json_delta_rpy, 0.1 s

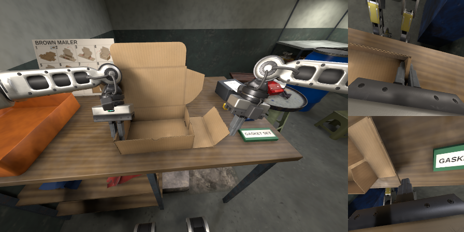R 370 -232 64, -21 25 -94, -5 -97 -25, 0. L 375 156 51, -49 0 -87, -1 100 1, 8. Base. Head -5 42. Camera 123 -7 374, 74 -7 -67, -9 -100 0

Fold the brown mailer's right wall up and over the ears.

{"right": {"position": {"x": 0.4, "y": 9.4, "z": 5.6}, "rotation": {"roll": 0.0, "pitch": 0.8, "yaw": 0.1}}, "left": {"grip": 0.00}}
